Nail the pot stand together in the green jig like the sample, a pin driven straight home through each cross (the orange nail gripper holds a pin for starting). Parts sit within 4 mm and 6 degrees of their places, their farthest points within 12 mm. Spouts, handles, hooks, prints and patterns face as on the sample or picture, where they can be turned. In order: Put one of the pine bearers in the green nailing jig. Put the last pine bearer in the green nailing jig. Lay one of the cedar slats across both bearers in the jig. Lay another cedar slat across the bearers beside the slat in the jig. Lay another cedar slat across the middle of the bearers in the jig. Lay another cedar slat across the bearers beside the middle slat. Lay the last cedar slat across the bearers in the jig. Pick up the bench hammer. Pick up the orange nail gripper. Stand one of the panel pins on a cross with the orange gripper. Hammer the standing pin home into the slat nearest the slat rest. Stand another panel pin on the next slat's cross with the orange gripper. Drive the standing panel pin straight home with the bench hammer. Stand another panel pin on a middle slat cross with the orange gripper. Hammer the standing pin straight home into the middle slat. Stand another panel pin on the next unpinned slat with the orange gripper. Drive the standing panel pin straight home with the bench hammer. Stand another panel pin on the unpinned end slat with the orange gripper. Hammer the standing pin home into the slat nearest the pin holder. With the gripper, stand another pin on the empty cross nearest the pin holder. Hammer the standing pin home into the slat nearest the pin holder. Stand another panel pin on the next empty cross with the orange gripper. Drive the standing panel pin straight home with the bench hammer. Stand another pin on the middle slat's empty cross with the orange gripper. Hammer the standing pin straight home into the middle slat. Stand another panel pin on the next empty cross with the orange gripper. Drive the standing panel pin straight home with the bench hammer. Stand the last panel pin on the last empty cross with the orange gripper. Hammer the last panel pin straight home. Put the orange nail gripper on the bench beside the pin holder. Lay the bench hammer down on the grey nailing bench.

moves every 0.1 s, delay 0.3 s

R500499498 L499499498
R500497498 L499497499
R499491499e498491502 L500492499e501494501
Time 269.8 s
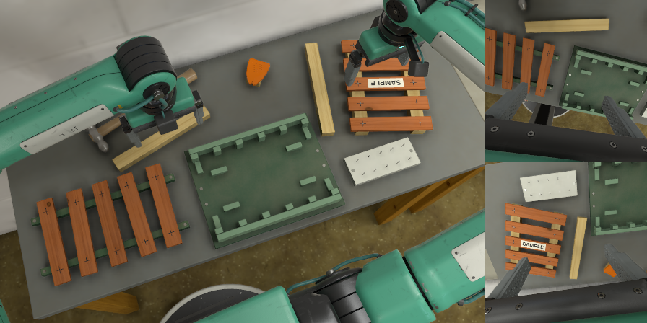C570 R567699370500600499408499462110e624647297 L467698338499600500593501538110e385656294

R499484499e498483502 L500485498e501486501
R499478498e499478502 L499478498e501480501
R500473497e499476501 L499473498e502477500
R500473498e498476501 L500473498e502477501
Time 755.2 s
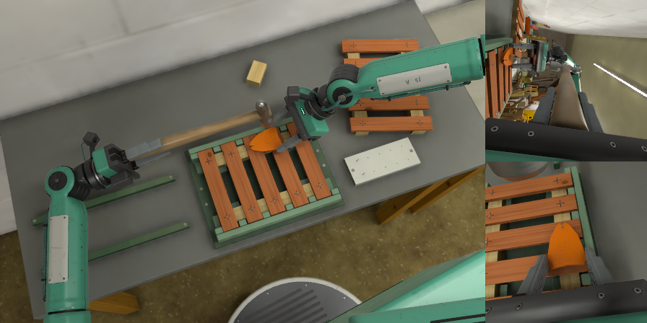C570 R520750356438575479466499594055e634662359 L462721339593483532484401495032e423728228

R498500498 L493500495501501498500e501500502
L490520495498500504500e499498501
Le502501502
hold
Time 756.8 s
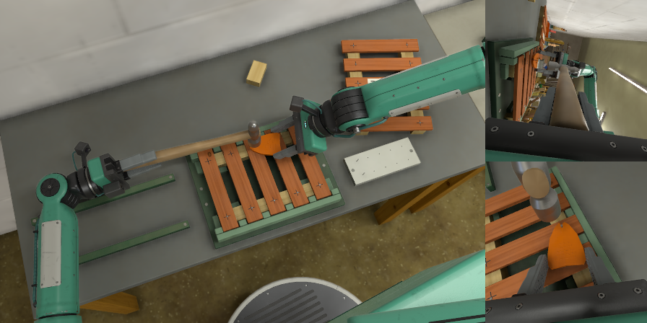C570 R520751352435576499496499600055e635661358 L457729337594493533493400499032e421726227

R506498497
R507499498
R506499499500500500500
hold
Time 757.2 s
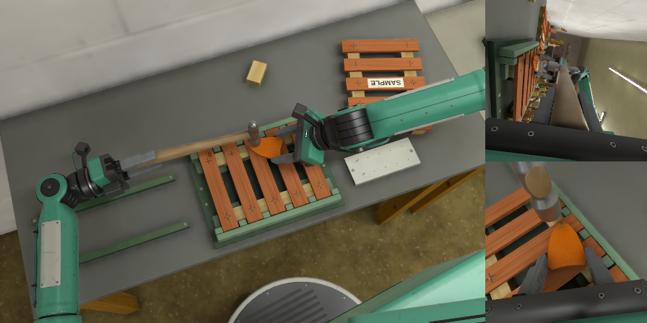C570 R520751350435576510514499599055e642674354 L457729337594493533493400499032e421726227

hold
R504499499
R502499500500499499500
R502499502500492499500
R503499505500485499500e488469511
R503499505500483499500e481459514
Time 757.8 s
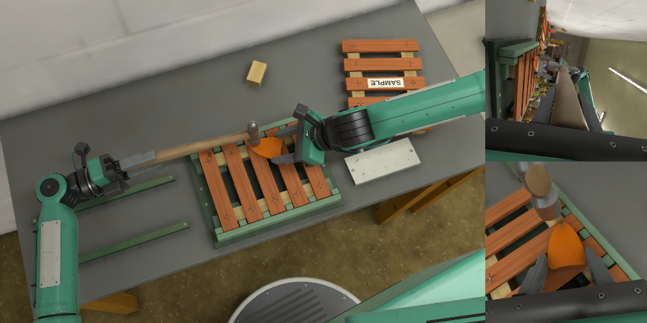C570 R520751350435575510514499599055e643674353 L457729337594493533493400499032e421726226

R503499506500483499500e475458514
R503499506501484499500e479469510
R502499506501486500500e487486505 Le503502504
R502499506501487500500e499507500
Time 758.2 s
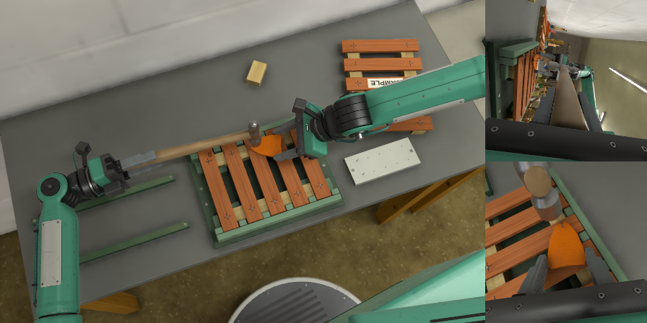C570 R521751352434575498497500600055e638664357 L457729337594493533493400499032e421726227

R502499507501485500500e505521497 Le503504504
R502499508501483500500
R503498506500488500500
R506498503
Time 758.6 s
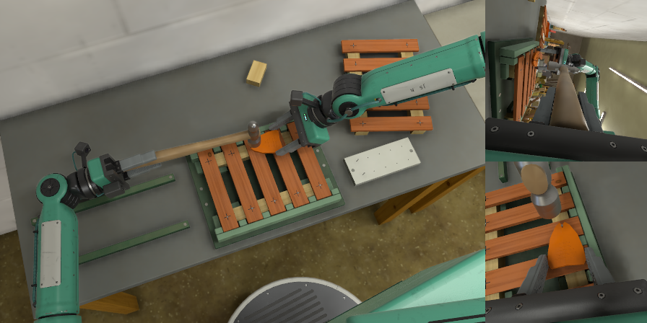C570 R520751355437575483473499596055e634660359 L457729337594493533493400499032e421726227

hold
hold
R506499502
hold
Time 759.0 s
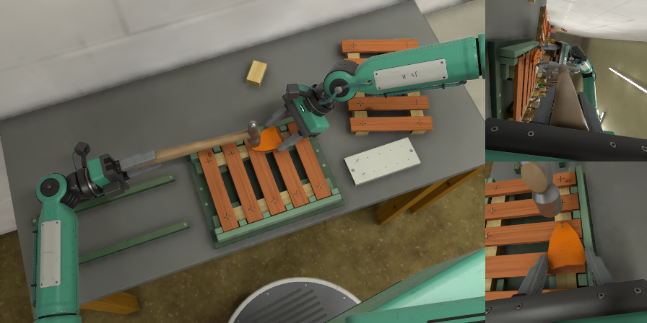C570 R520751357439575474460499591055e634664358 L457729337594493533493400499032e421726226

hold
R505499501
R504499501500499499500
R503499504501493498500
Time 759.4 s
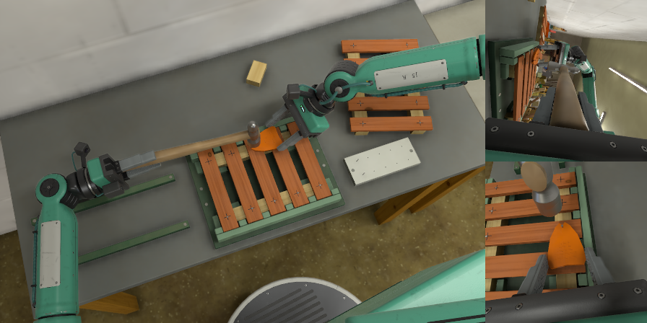C570 R520751357439575474460499591055e635665358 L457729337594493533493400499032e421726226

R501499507501486499500
R501499508500482499500
R498499508500481500500
R495499506500481500500
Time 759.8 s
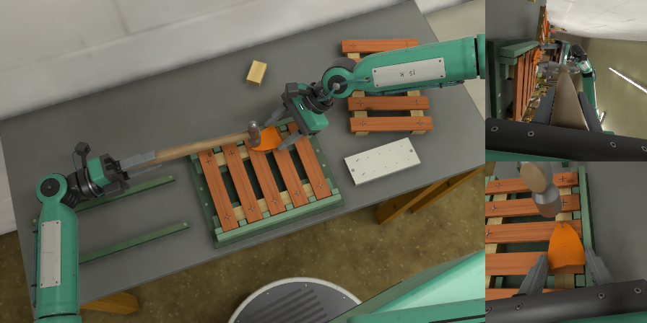C570 R519751358441575470453499588055e634665359 L457729337594493533493400499032e421726227

R494499505500481500500
R494498505501481500500
R495498504500482500500
R498499503500489500500
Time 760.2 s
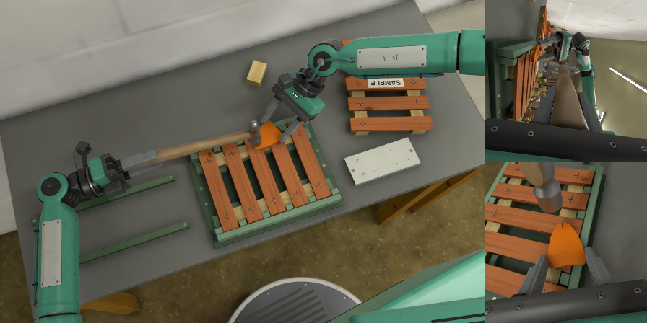C570 R518751361452575455431500572055e627670360 L457729337594493533493400499032e421726227

R501499502
R502499501
hold
hold
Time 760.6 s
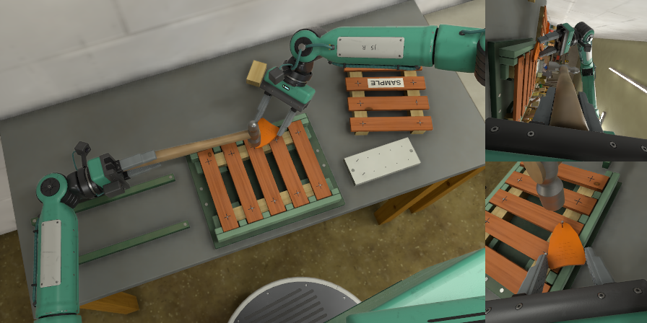C570 R516751363463575446417500556055e618672362 L457729337594493533493400499032e421726227

hold
R505493505
R509487508500501500500
R511488499500507500500e517489498
R511493486500514500500
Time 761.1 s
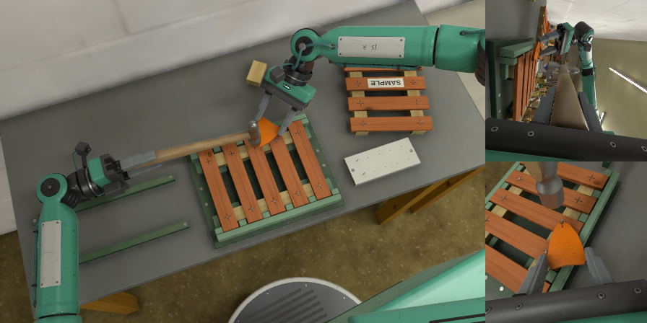C570 R517751364462575446417499557055e618672362 L457729337594493533493400499032e421726226

R511496479500518500500
R511498477500518501500
R511498478500518501500
R511498479500518501500
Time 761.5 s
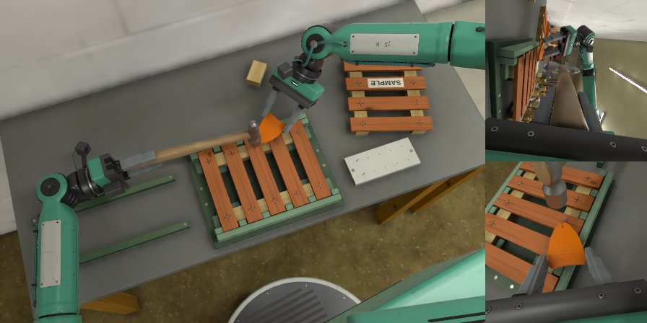C570 R520747363457575450424500565055e625668361 L457729337594493533493400499032e421726226

R511499478499518500500
R511499478499518500500
R509498481500515501500e512484496 L500499501501500496500
R507498485500512501500e506487498 L500501504
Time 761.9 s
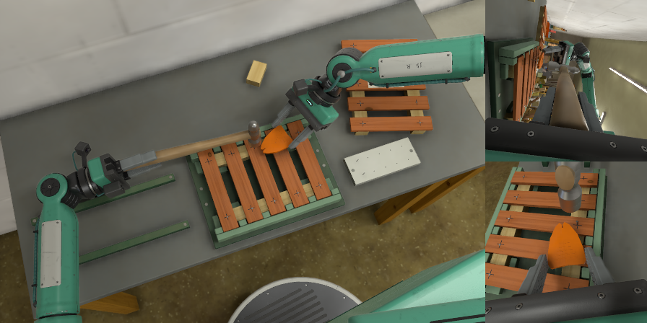C570 R525747355445575464444499583055e638665357 L457729337594493533493400499032e421726227

R504499491e501492500
Re500500500
Le503502503
hold
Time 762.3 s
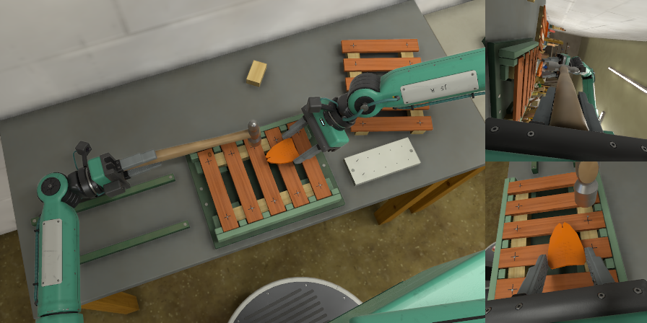C570 R529746347437574477464499593055e644659355 L457730338594492533492400499032e422726228

R500498499500501500500
R500498499 L500497499
R501499498500500500500
hold
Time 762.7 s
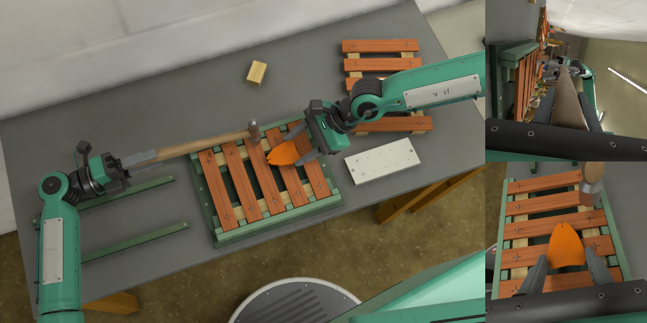C570 R529747346437574477466499594055e645659354 L457730338594492533492400499032e422726228

R500499499
L502494499502500496500
L508477501504500491500
L516458503505500485500
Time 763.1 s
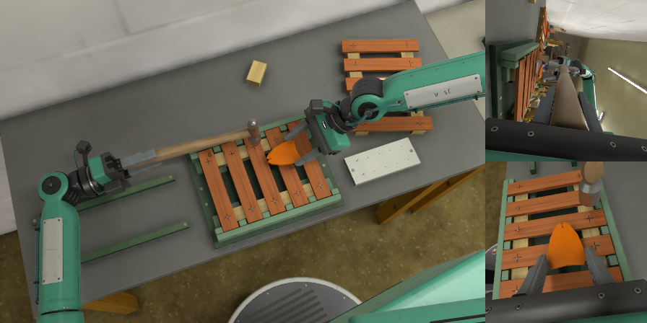C570 R529746346437574478466500594055e645659354 L457730338594492533492400499032e422726228

L518448504506500482500
L514465502504501488500
L495545497496501513500
L478608492489500531500e483485499
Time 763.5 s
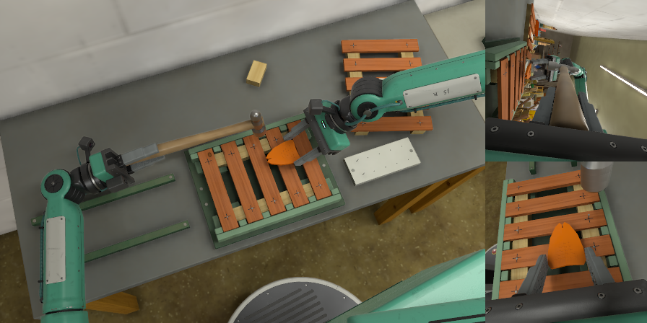C570 R529746346437574478466500594055e645659354 L460722339593482533482402495032e424728229

L492528496497500506500e493494499
L513417504510500474500e513509505
L507474500503500494500e503502503
L486575492492501521500e493493501
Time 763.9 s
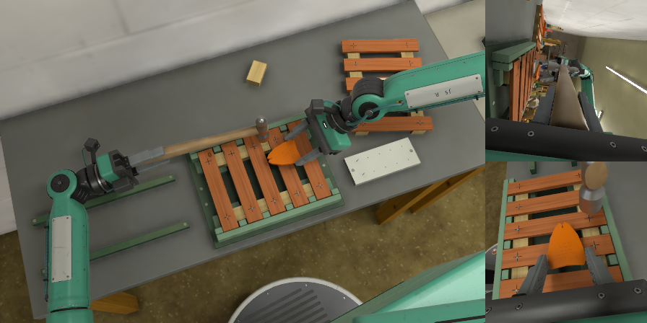C570 R530746346437574478466500594055e645659354 L460737339594498533498400501032e423727229

L494527496497500506500e497498500
L512416505510500474500e514510506
L506473500503500494500e503501502
L486573491492501521500e493493501
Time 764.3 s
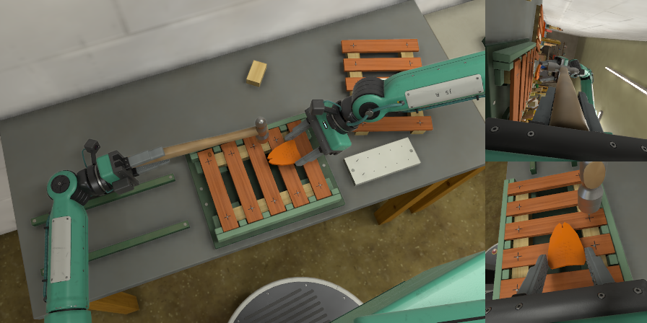C570 R530746346437574478466499594055e645659354 L460737339594499533498400501032e423727229

L495524496497500505500e498499500
L513415505510500472500e515511506
L506474501503500493500e503502502
L486575492492501521500e493493501
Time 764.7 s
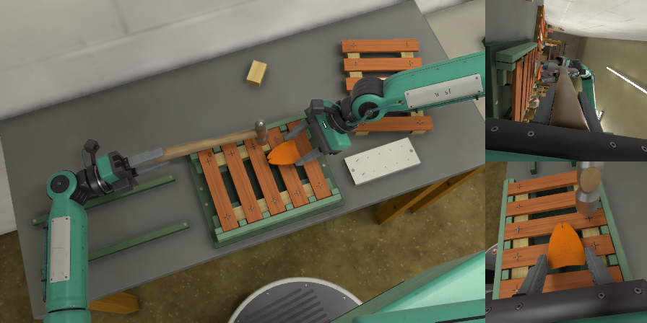C570 R530746346437574478466499594055e645659354 L460738339595500533499400501032e422727229

L494525496497500506500e498498500
L512416504510500474500e514510505
L507472501503500493500e504502502
L486575492492500520500e494494501
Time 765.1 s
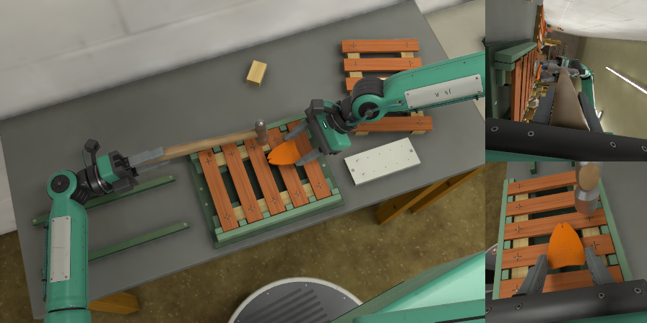C570 R530746346437574478466499594055e645659354 L460738339595499533498400501032e422727229

L494525496497500505500e498498500
L513416504510500473500e515511506
L507474500503500492500e505504503
L487573492492501520500e494494502
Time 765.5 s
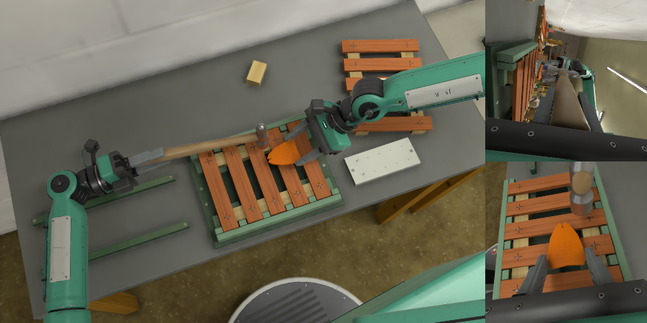C570 R530746346437574478466499594055e645659354 L460738339594500533500400501032e422727229

L494525496497500506500e498499501
L513413505510500473500e514510505
L506471500504500491500e505503502
L486575491492501520500e494494501
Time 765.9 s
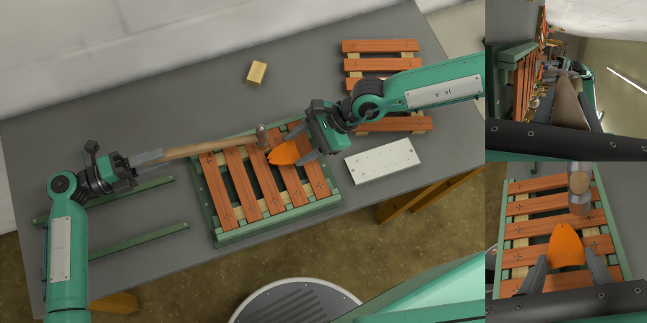C570 R530746346437574478466499594055e645659354 L460739339595500533499400502032e423727229

L488547493494500513500e494495499
L502446501506500483500e506504502
L504451500505500486500e504503501
L495500495500501499500e500500502
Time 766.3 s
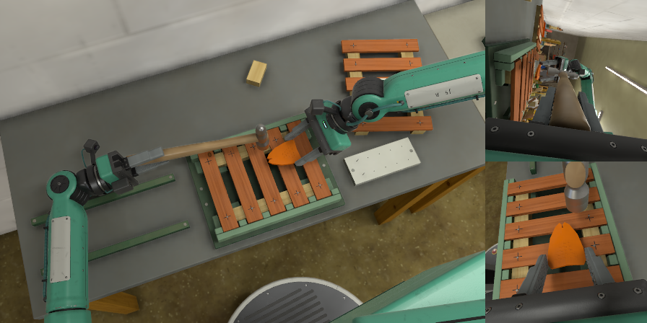C570 R530746346437574478466499594055e645659354 L459738339594499533498400501032e423727229

L492520495e498498501
L495507498500500499500e502500502
Le505503503
Le505503502
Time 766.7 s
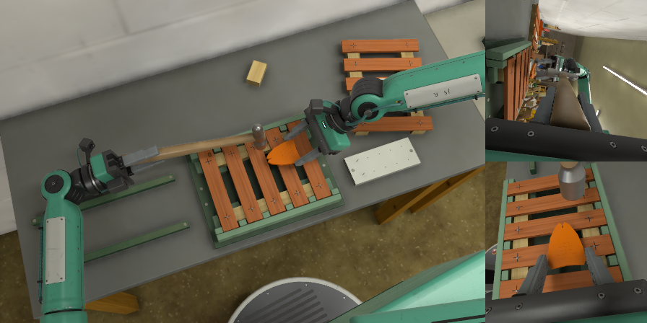C570 R529746346437574478466499594055e645659354 L458728338594490532491400498032e422727228

Le504502502
Le503502503
R501498498 L499497498e503502501
R503495493500500501500 L496496491500500498500e500501494
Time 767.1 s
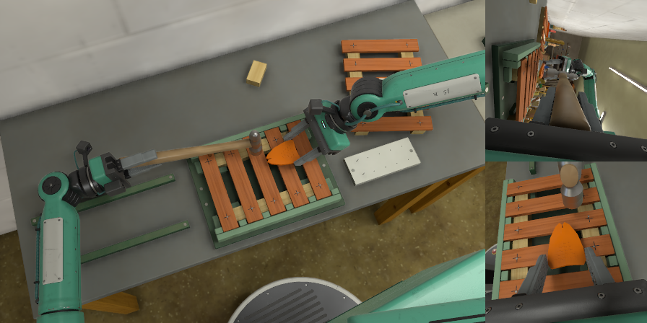C570 R529746346437574478466500594055e645659354 L457731338594492532492400499032e422726228

R506493487500500503500 L492494482500500499500e496499485
R507502487500500503500 L487493471500500500500e491496476
R506513489500500502500 L483493466500500500500e490494471
R503516494 L486502472500500499500e494497478
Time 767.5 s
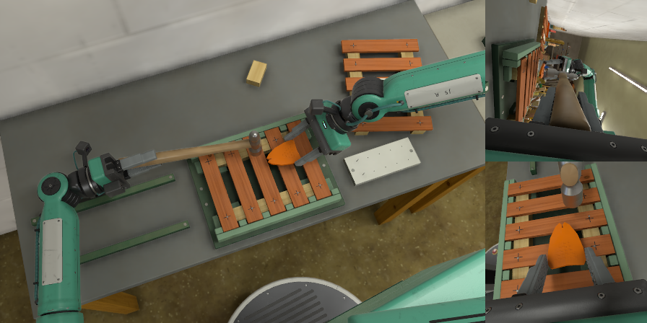C570 R530746345437574478466500594055e646659354 L456731337594493533493400499032e421726227

R501514498500500501510 L491513482500500498500e501502488
L496518492500500498500e506506497
R501502499 L500517497e507507503
L502513499e507507505
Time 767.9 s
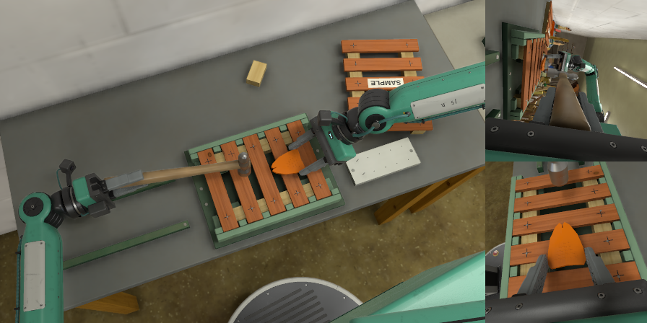C570 R532749341434572478466498594055e648661353 L450730325594497533497400500032e417723216

R502497499 L501509498e506506505
R507490501 L500503499e505504504
R511483503500501499500 Le504503503
R504475501501502496500
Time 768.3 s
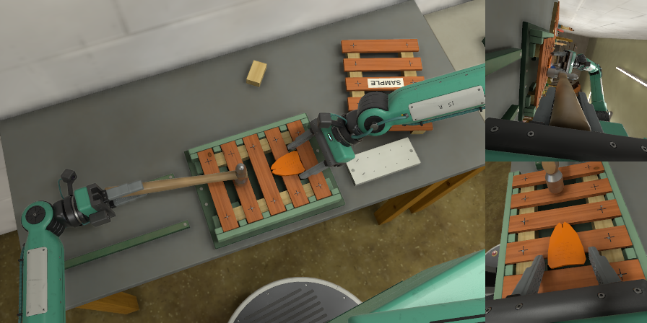C570 R532752341434571477466498594065e648663352 L449738323594498533498400500032e418725215

R491470496502503492500
R476468493502505489500e471475516 L500498499e503502505
R467468490503506487500e459478520 Le503502502
R464468489503507486500e450474521
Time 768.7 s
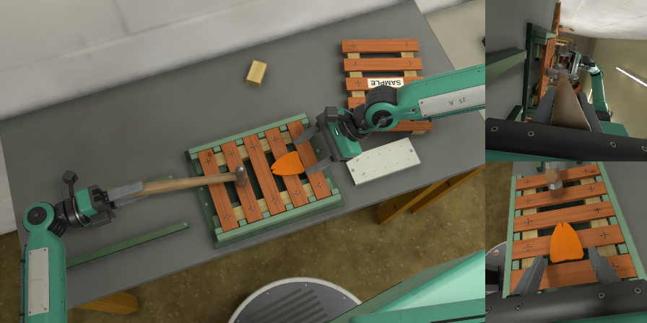C570 R535745343435573479468499595065e651659351 L449740323594498533498400500032e418726215

R463468488503507486500e443471519 Le503502502
R462472487503506488500e438473515 Le503503502
R460478486502505489500e436477511
R456489486501504492500e435486507 Le503502503
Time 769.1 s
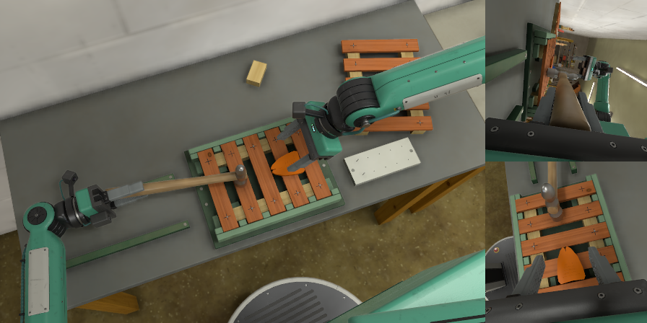C570 R522732339448584487475500597065e635647358 L449740323594498533498400500032e418725215

R454500485501502496500e437496504
R454509484e441505501
R455513485500500500500
R456516485
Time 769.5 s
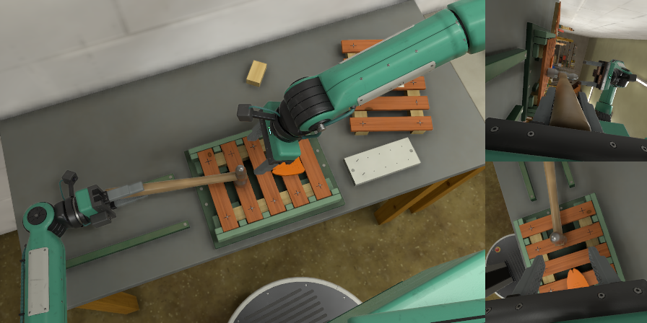C570 R505723334462592493482500598065e609638363 L449740323594498533497400500032e418725215

R458517486
R468518490
R478519494
R486522496e481514496
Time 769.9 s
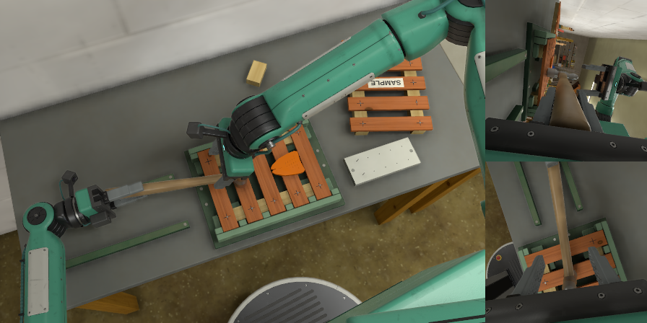C570 R485729328464593493483500599065e585641363 L449740323594498533497400500032e418725215

R490524497
R493522498
R494519498
R497511499
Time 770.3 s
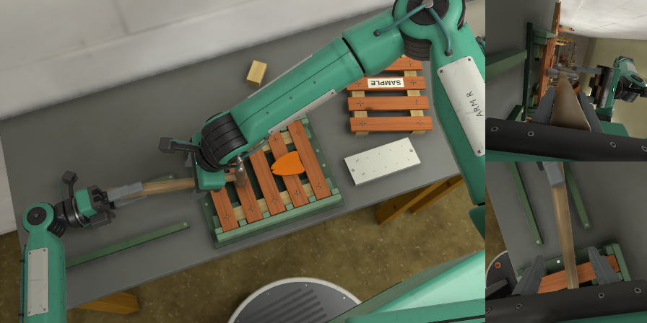C570 R473738325464593493483500599065e572648361 L449740323594498533497400500032e418726215

R500503499
hold
hold
R501499500500500500460
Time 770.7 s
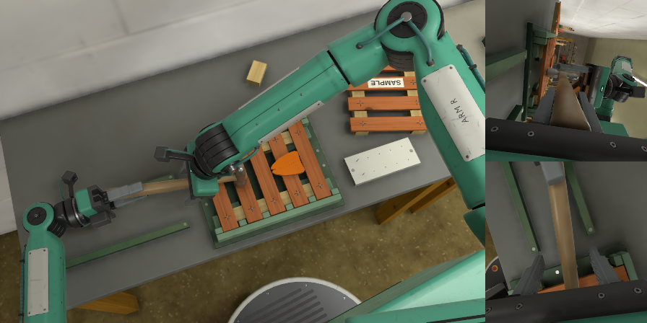C570 R470746324463593493483500599065e568653360 L449740323594498533497400500032e418726215

R501499500500500500460
R501499499500500500460
R502499499500500500465
hold
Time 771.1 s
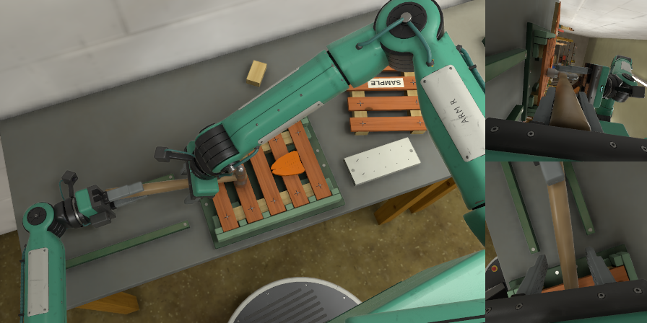C570 R470746325463593493483500599046e568653360 L449740323594498533497400500032e418726215

hold
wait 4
L502498500500500500512
hold
L502499499
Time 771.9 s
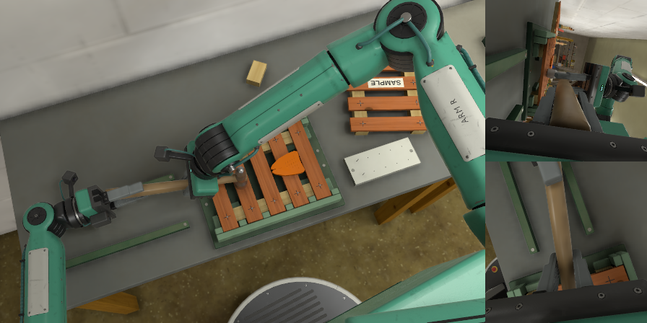C570 R470746325463593494484500599020e568653360 L449740323595498532497400500032e418726215

R501499499
L502499500500500500500
hold
L502499499500503500500
